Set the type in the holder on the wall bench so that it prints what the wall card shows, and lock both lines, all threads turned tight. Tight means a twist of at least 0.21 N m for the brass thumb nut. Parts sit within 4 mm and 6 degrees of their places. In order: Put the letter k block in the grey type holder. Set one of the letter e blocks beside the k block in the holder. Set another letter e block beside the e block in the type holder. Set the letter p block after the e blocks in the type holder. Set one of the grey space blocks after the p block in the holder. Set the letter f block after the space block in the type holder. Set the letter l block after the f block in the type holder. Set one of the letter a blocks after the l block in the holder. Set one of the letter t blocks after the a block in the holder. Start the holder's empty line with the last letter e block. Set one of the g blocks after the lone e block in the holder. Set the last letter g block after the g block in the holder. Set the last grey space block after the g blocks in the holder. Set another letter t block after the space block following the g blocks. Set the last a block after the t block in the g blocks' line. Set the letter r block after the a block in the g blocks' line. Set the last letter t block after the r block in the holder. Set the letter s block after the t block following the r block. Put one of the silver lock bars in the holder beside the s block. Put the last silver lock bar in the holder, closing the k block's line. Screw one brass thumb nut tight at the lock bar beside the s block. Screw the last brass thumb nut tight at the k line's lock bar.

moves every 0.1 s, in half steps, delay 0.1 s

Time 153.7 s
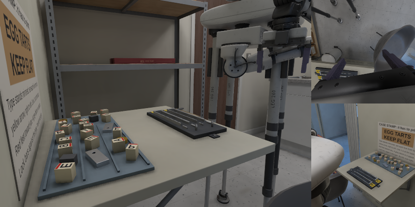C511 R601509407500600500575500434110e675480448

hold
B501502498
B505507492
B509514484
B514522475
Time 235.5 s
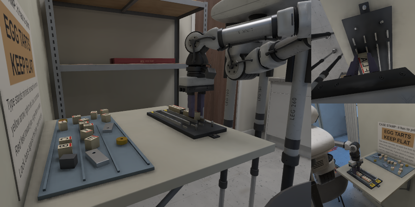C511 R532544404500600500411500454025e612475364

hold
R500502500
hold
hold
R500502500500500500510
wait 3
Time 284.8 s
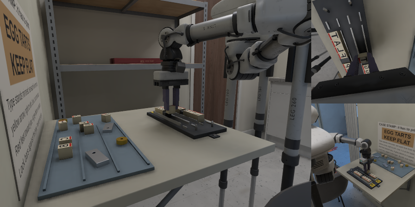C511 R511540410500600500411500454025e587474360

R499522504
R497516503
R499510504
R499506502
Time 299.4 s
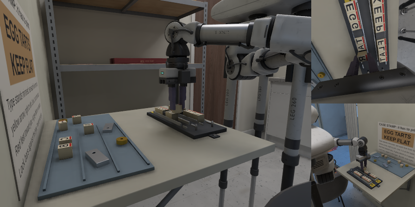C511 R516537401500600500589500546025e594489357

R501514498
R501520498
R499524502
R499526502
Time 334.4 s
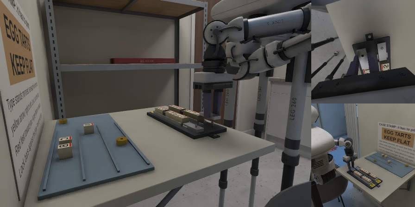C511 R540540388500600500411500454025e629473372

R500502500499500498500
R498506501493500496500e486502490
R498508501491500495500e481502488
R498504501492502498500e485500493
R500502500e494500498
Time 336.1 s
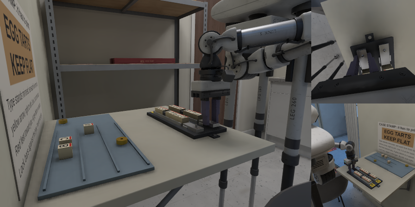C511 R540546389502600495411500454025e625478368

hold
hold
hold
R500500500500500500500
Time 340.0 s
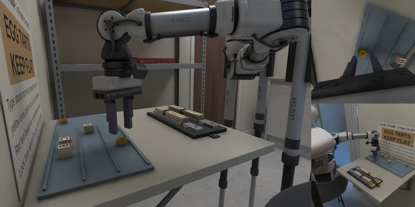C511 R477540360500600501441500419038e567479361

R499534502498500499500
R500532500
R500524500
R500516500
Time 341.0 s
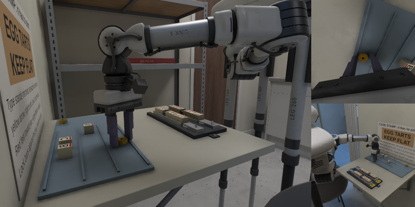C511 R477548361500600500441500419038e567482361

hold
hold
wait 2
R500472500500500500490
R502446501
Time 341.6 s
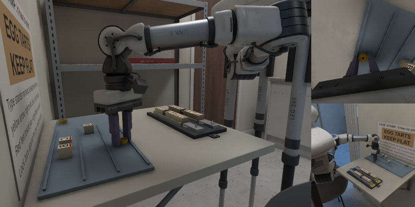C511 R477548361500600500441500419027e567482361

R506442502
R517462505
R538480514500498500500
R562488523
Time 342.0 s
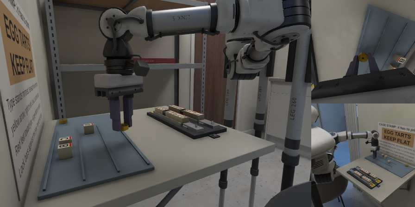C511 R479538361500600500441500419027e569477362

R586494533500498500500
R603498538502496499500e597488496
R611500542e604490501
R612502543501496498500e605490507
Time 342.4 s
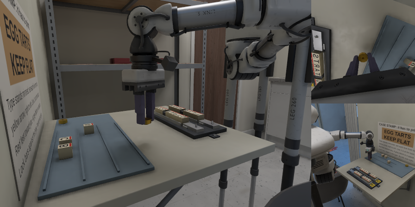C511 R495537367500600499443499418027e585473361

R611502542
R609502542501498498500
R589506536502498499500
R567510527
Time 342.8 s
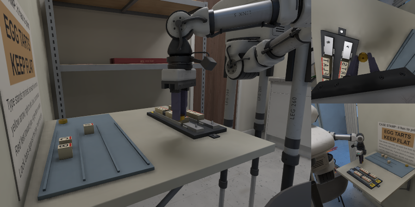C511 R517537376500600499445499417027e606471363

R539512516
R521510506
R508508502
R504506501
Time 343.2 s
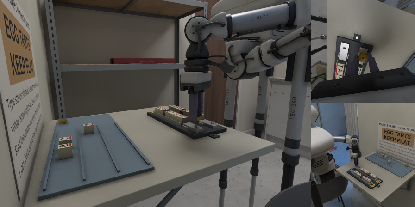C511 R527539380500600500445500416027e615471366

R502506501
R500504500
hold
hold
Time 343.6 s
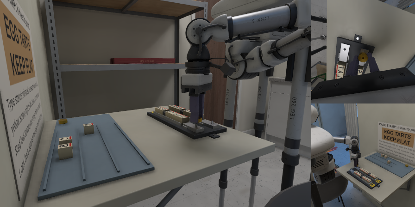C511 R527540380500600500445500416027e616472366

R500500500
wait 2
R498504499
R498506501
R498506501
R498506499
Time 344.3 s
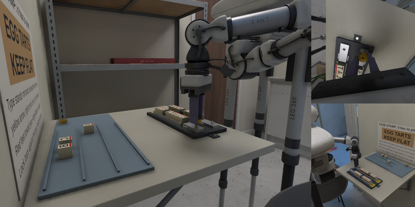C511 R527541380500600500445500416027e615472366

R498506499
R500508500
R500508500
R500506500
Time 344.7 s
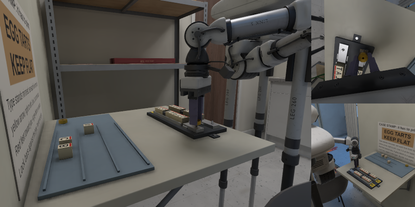C511 R527542380500600500445500416027e615472365

hold
hold
R499502502499528502500
R499500502499560502500
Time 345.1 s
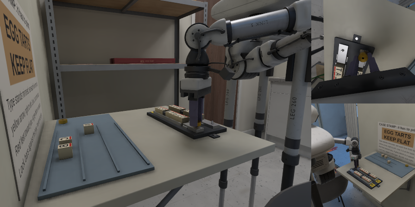C511 R527543380500600500444500417027e615473365

R501500502500592500500e501536490
R501500502500612500500
R502500501500622500500
R504500501500624500500
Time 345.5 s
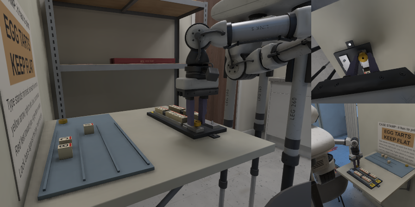C511 R527543380500600500405500470027e615479364

R504500501500624500500
R504500501500624500500
R504500501500624500500
R504500499498618499500e500536494
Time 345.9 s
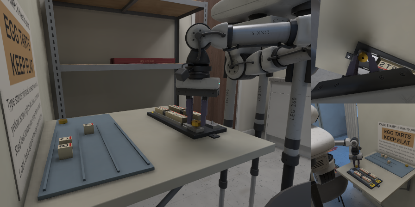C511 R527543380500600500415500553027e616486362

R504500499498592499500
R504500499501562498500
R504500499501544498500
R504500499501540498500
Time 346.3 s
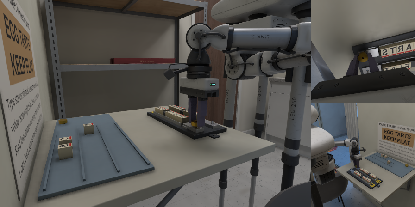C511 R527543380499600500459500591027e616491361

R504500499499542498500
R504500499499546498500
R505500497499572498500
R503500497499602498500
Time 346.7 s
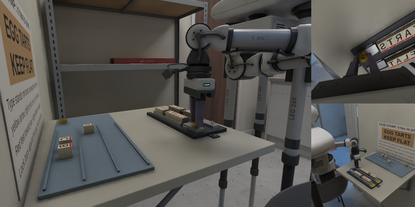C511 R527543380499600500490500600027e615493361

R503500497499620498500
R503500497498624499500
R503500497498624499500e504498501
R501500496498624499500e504490501
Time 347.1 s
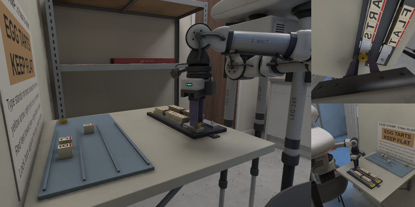C511 R527543380499600500567500574027e614497360

R501500496498624499500
R501500496498622499500
R501500498498622499500e496494501
R501500498498618499500e499484502
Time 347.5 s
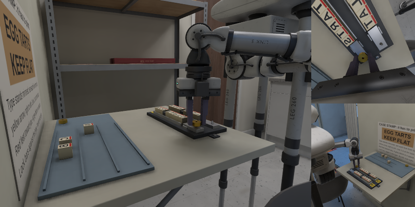C511 R527543380499600500600501497027e614498360

R501500498498592499500
R501500498498562499500
R501500498498546499500
R501500498498542499500
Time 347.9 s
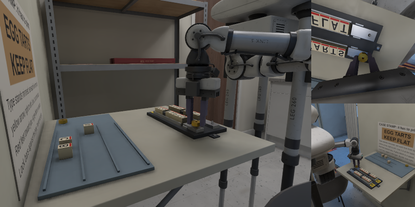C511 R527543380499600500581501442027e614497360

R501500498498540499500
R501500498498546499500
R501500498498572499500
R500498500498598499500
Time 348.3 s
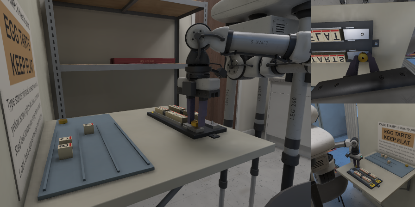C511 R527543380499600500558501419027e614499360

R500498500498600499500
R500496500498582499500
R500496500498546499500
R500496500498518499500
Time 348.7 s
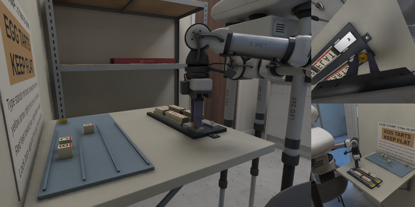C511 R527543380500600500499500400027e613502359

hold
hold
R500500500500500500500
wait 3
R500500500500500500510
R500500500500500500508
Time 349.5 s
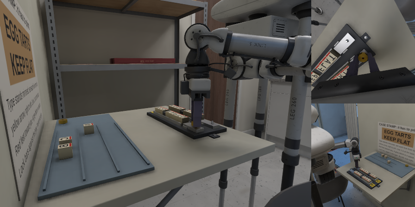C511 R527543380500600500496500400027e613502359

hold
hold
R500500500500498500500
R502500501500476500500e507464504
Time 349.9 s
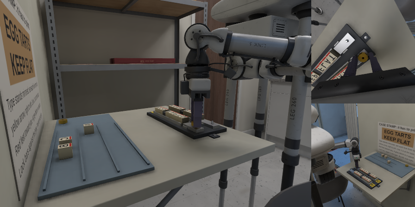C511 R527543380500600500496500400035e613502359

R502500499500446500500e515448507
R502500499500414500500
R502502501500392500500
R500500500499380502500
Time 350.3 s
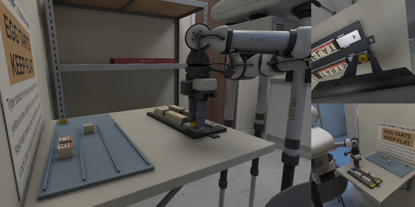C511 R527543380500600500539500408035e614495360

R500500500499378502500
R500500500502376501500
R500500500502376501500
R501498498500376500500
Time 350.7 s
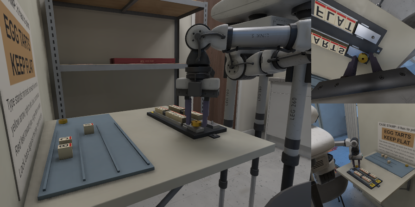C511 R527544380500600500595500470035e615489361

R500500500500376500500
R500500500502376501500e501482504
R500500500501376502500
R500500500499376502500
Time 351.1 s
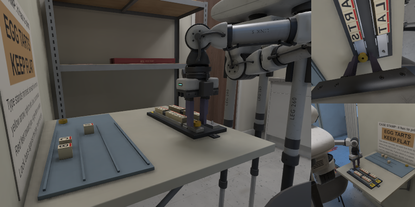C511 R527543380500600500584500554035e615483363

R500500500500376500500
R500500500500376500500
R500500500502376501500e499468510
R499500502499378502500e500480506
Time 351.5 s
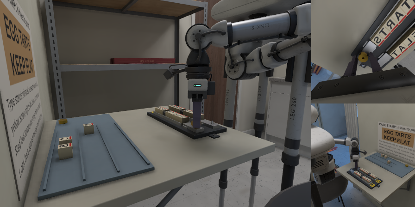C511 R527543380500600500512500599035e615476364

R500500500500378500500e500498500
R500500500500376500500e501512496
R500500500502376501500
R500500500499376502500e500504500
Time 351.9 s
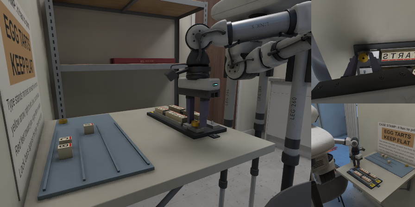C511 R527543380500600500431500573035e615475365

R500498500500376500500e500500500
R500500500500376500500e500498500
R500500500500376500500e498500499
R500500500500376500500
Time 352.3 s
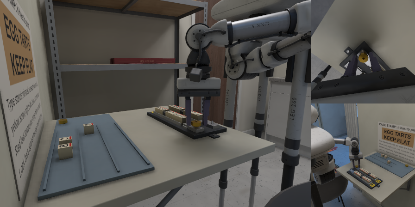C511 R527543380500600500400500494035e615474365

R500500500502378501486e500476508
R500500500500392500500
R500500500500412500500e498502499
R500500500500448500500e502524492
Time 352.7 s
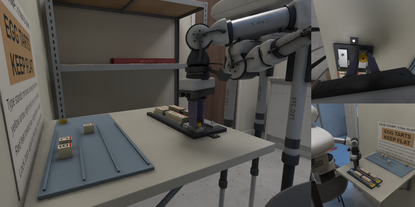C511 R527543380500600500435500424027e615470366

R500500500499484502500
R500500500500522500492
R500500500500552500500
R500500500500582500500
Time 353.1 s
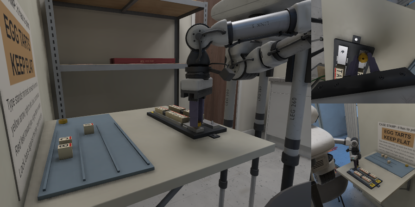C511 R527543380500600500439500421027e615474365

R500500500500608500500
R500500500500622500500e500542487
R500500500500626500500
R502500501500624500500e500524494
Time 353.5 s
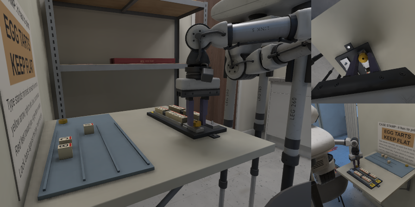C511 R527543380500600500401500485027e616480363

R502500501498624499500
R502500501498626499500
R502500501500626500500
R502500501501626498500
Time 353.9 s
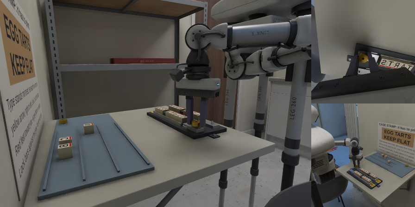C511 R527543380499600500426500567027e615485362

R502500501499626498500
R502500499498626499500
R502500499500626500500
R502500499499624498500
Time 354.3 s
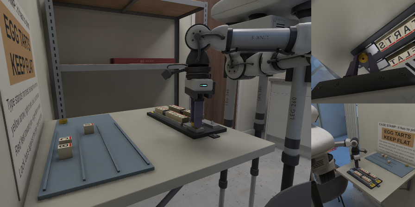C511 R527544380499600500506500600027e615491361

R502500499499624498500
R502500499498626499500e497528497
R502500499498626499500
R502500499498626499500e498510499
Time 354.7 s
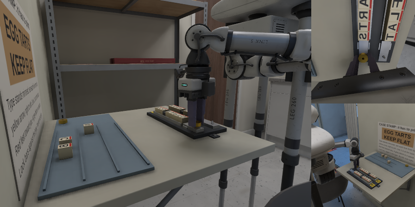C511 R527544380499600500581500559027e614497360

R502500499498626499500
R502500499498626499500e505476504
R502500499498624499500
R501500498498624499500
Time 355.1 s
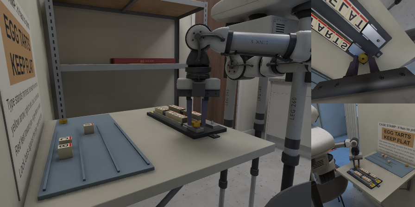C511 R527544380499600500597501474027e614498360

R501500498499626498500
R501500498499626498500e500488500
R501500498498624499510e503476503
R501500498498610499508
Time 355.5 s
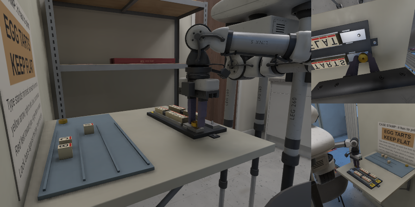C511 R527544380500600500541500409027e614498360

R501500498498588499500
R501500498498554499500
R501500498498524499500
hold
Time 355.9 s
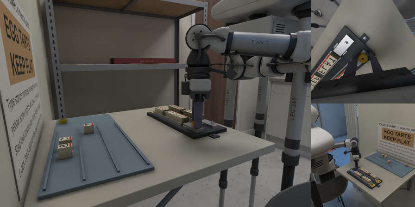C511 R527544380500600500489500401035e614498360

hold
hold
hold
R500500500500470500500
R500500500502436501500
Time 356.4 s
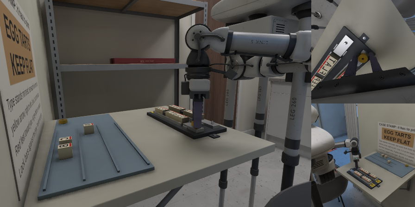C511 R527544380500600499489499401035e614498360

R500500500502406501500
R500500500500388500500
R499500502500376500500
R500500500500374500500
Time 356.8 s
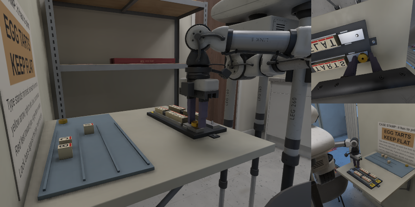C511 R527544380500600499555500417035e615494360

R500500500502374501500
R500498500502374501500
R500498500499374502500
R500500500499374502500
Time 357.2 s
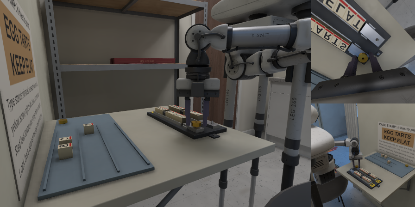C511 R527543380500600500600500491035e615488361

R502500501500374500500
R500500500502374501500
R500500500502376501500
R500500500499376502500
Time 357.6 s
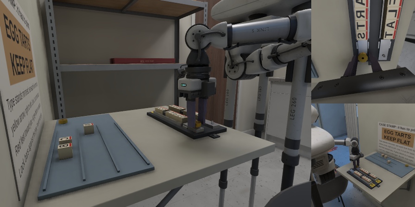C511 R527544380500600500570500572035e615481363

R500500500500374500500
R500500500500374500500e499486504
R500500500501374502500e502502501
R499500502501374502500
